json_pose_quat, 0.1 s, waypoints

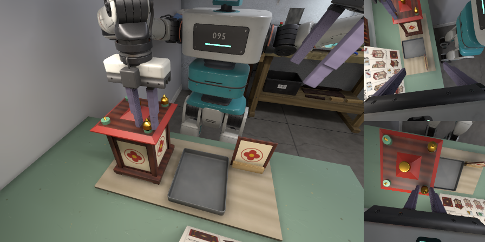R 553 -88 272, 0 0 -100, -12 99 0, 33. L 386 245 409, 2 -31 -95, -100 -8 0, 128. Base. Camera 840 123 552, -73 -28 -62, -37 93 1
{"right": {"position": [0.553, -0.088, 0.272], "rotation": [0.002, -0.059, 0.998, 0.002], "gripper": 0.033}, "left": {"position": [0.386, 0.245, 0.409], "rotation": [0.107, 0.726, -0.670, 0.116], "gripper": 0.128}, "base": [0.000, 0.000, 0.000]}

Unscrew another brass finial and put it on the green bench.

{"right": {"position": [0.552, -0.087, 0.272], "rotation": [0.005, 0.378, 0.926, 0.000]}, "left": {"rotation": [0.105, 0.726, -0.670, 0.117]}}
